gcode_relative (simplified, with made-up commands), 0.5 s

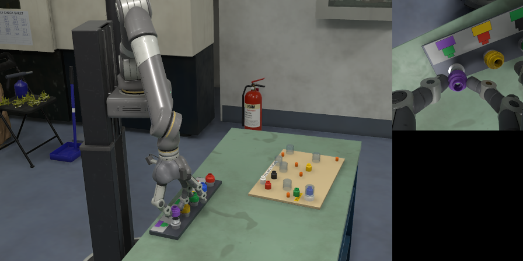R 281 -513 904, 3 4 -100, 62 78 5, 26, tips 0 -25 175, 30 94 176, 0 24 178, -30 95 176. Base. Camera 561 -1900 1718, -14 92 -37, 99 13 -3

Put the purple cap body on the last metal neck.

G91 G1 X-0.1 Y-0.5 Z-23.6 A0.1 B0.1 C-1.0 S10.8
